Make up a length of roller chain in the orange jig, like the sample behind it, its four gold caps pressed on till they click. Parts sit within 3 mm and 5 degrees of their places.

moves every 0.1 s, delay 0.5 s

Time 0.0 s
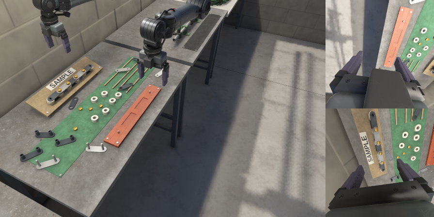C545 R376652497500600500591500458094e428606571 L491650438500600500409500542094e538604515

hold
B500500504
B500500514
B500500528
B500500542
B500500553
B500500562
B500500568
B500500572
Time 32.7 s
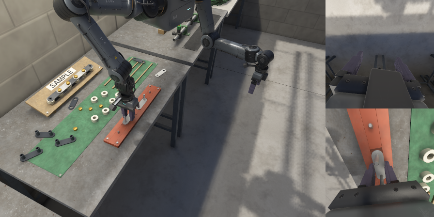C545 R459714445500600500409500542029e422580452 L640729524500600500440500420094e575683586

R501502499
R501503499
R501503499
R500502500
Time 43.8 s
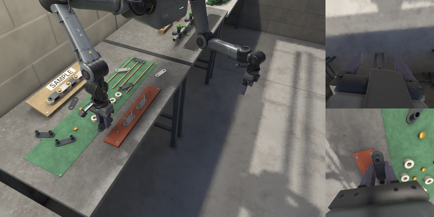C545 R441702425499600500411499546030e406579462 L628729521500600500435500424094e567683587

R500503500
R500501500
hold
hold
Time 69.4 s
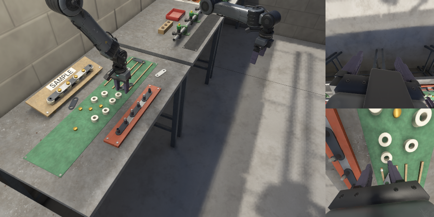C545 R441710489500600500409500542045e416576452 L627675521500600500435500424094e567629587

R500503499
R500507499
R500510500
R500512501
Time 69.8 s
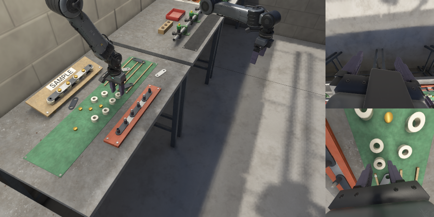C545 R440712489500600500409500542045e416577453 L628675521500600500435500424094e567629587

R501510501
R500507500
R500504500
hold
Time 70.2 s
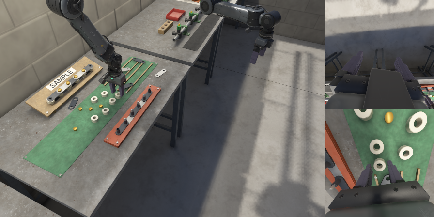C545 R440715489500600500409500541045e417580453 L628675521500600500435500424094e567629587

hold
R500499500500501500460
R500499500500501500460
R500500499500500500460
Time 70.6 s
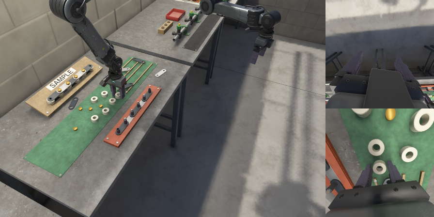C545 R440718489500600500409500542045e418583454 L628675521500600500435500424094e567629587

hold
R500500500500500500460
R500500500500500500490
R500500500500500500490
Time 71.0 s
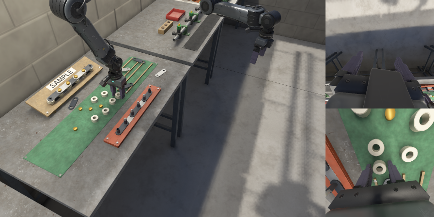C545 R440718489500600500409500542045e418582454 L628675521500600500435500424094e567629587

R500500500500500500490
hold
hold
hold
hold
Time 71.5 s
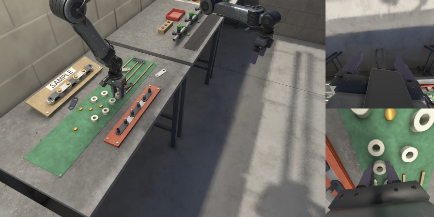C545 R440718489500600500409500542035e418582454 L628675521500600500435500424094e567629587

R500493500
R502485501
R514479501
R528478503
R540484505
R547490505
R549492506
R548493505e522519494
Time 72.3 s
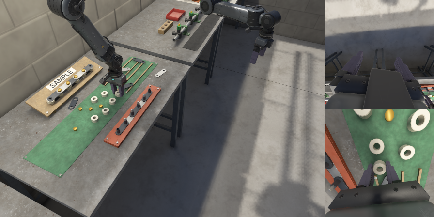C545 R444711489500600500409500542035e416578453 L628675521500600500435500424094e567629587

R547493505
R545494505
R533499504
R520504502
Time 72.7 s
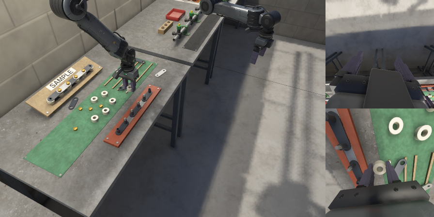C545 R462706492500600500409500542035e421582451 L628675521500600500435500424094e567629587

R508506501
R502505501
hold
hold
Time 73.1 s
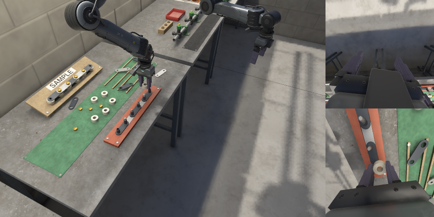C545 R482705494500600500409500542035e431591450 L628675521500600500435500424094e567629587

R500500500
hold
hold
R500501500
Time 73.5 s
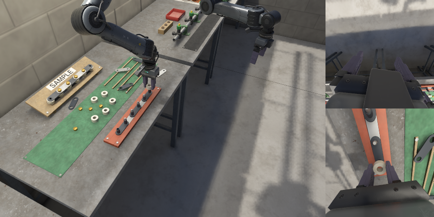C545 R483706495500600500409500542035e434594451 L628675521500600500435500424094e567629587

R500504500
R500511500
R500517500
R500516500
R500511500
R500505500
R500502500
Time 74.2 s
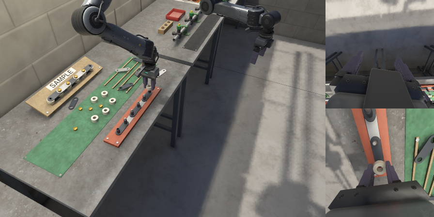C545 R483710495499600500409500542035e434595451 L628675521500600500435500424094e567629587

hold
hold
R500500500500500500510
hold
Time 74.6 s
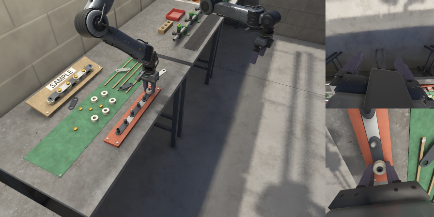C545 R483714495500600500409500542035e435597452 L628675521500600500435500424094e567629587

hold
hold
hold
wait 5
R500492500
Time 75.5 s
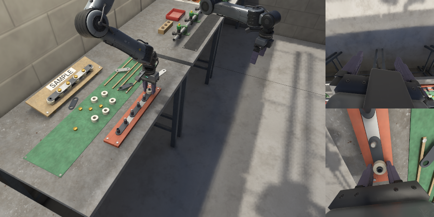C545 R483714495500600500409500542045e435597452 L628675521500600500435500424094e567629587

R498483500
R487480495
R475482491
R463491487
R456500485
R452504485
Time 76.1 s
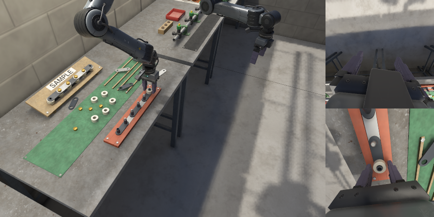C545 R483710495500600500409500542045e434595452 L628675521500600500435500424094e567629587

R452504484
R452504483
R453504484
R455505485
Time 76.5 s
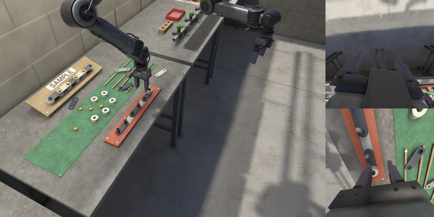C545 R468706489499600500409500542045e424584450 L628675521500600500435500424094e567629587

R460505487
R473508491
R487510495
R496507499
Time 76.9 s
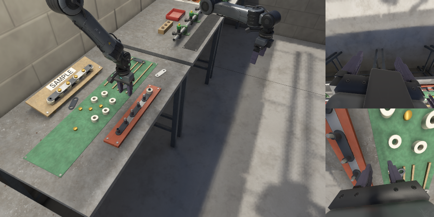C545 R447708481500600500409500542045e416573451 L628675521500600500435500424094e567629587

hold
hold
hold
R500504500
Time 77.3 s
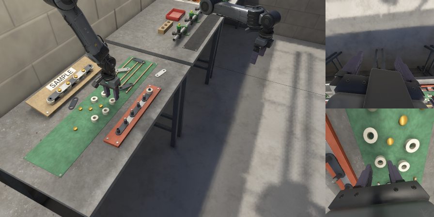C545 R434711477500600500409500542045e414571452 L628675521500600500435500424094e567629587

R500508501
R500510501
R500511500
R500510500
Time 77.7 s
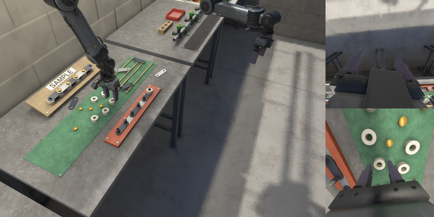C545 R434712477500600500409500542045e414572452 L628675521500600500435500424094e567629587

R500507500
hold
R500501499
R500500500500500500460
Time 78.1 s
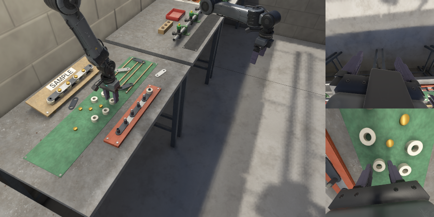C545 R434716477500600500409500542045e415576453 L628675521500600500435500424094e567629587

R501500500500500500460
R500500500500500500460
hold
R500500500500500500461
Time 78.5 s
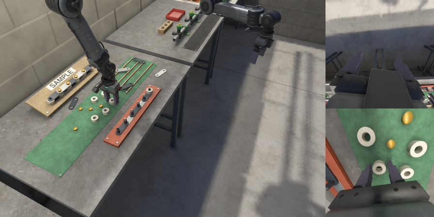C545 R434718477500600500409500542045e416577453 L628675521500600500435500424094e567629587

hold
hold
hold
hold
hold
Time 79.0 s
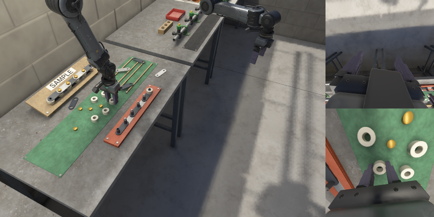C545 R434718477500600500409500542034e416577453 L628675521500600500435500424094e567629587

R503492499
R508484497
R521480492
R536478488
R544480485
R546483484
R547484485e512503492
R544486486e515505491
